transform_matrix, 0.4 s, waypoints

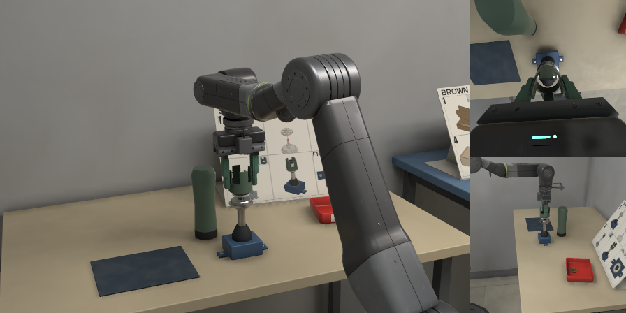R 269 -560 180, 0 0 -100, -97 -23 0, 55. Base. Camera 396 753 645, -8 -95 -29, -99 10 -3
matrix: 0.233 -0.972 -0.002 0.269 -0.972 -0.233 0.004 -0.560 -0.004 0.001 -1.000 0.180; gripper: 0.055
base: 0.000 0.000 0.000

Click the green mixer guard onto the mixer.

matrix: 0.234 -0.972 -0.006 0.269 -0.972 -0.234 0.004 -0.561 -0.006 0.005 -1.000 0.154; gripper: 0.045
